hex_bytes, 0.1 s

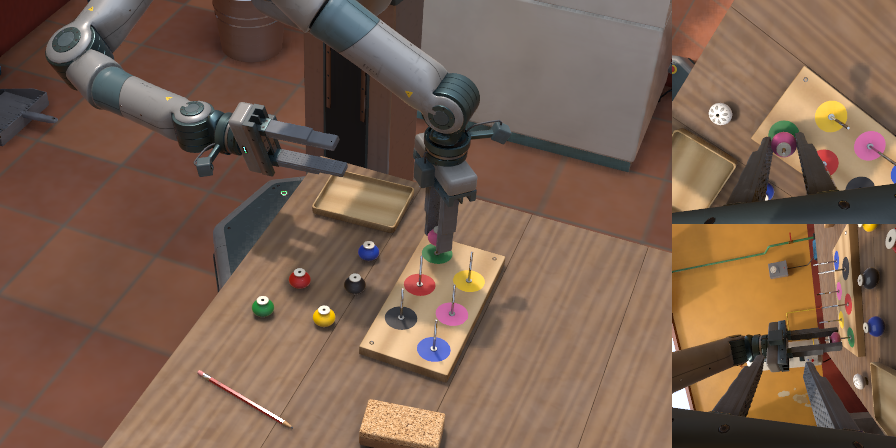R 1 1087 1413, 90 -10 -43, 21 95 21, 56. L 169 1194 1342, 0 100 1, 36 1 -93, 33. Camera 1250, 0 66 75, 100 0 0

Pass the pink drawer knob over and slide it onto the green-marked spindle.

8008008008008008008F080080083B800800800DAD
